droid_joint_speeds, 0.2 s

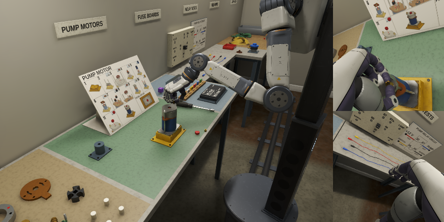R joints -47 65 93 129 93 -98 14, 305 -469 496, 0 0 -100, 100 0 0, 96, tips 15 -12 123, 21 106 124, 4 106 125, -13 107 122, -28 104 102. L joints -23 17 31 126 8 -79 30, 339 482 148, 0 0 -100, -70 -72 0, 1, tips 19 -34 106, 19 -54 108, 6 -45 63, -10 -43 56, -22 -42 51. Torso joints 900. Camera -264 1165 608, 60 -64 -48, -73 -69 0

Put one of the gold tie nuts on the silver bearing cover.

[0.00, 0.01, -0.01, 0.00, 0.00, 0.00, 0.01, 0.00, 0.000, 0.000, 0.000, 0.000, 0.000, 0.000, 0.000, 0.000, 0.000, 0.000, 0.000, 0.000, 0.000, 0.000, 0.000, -0.46, 0.59, 0.16, -0.22, 1.37, 0.68, -1.13, 1.00, 0.000, 0.000, 0.000, 0.000, 0.000, 0.000, 0.000, 0.000, 0.000, 0.000, 0.000, 0.000, 0.000, 0.000, 0.000, 0.000]
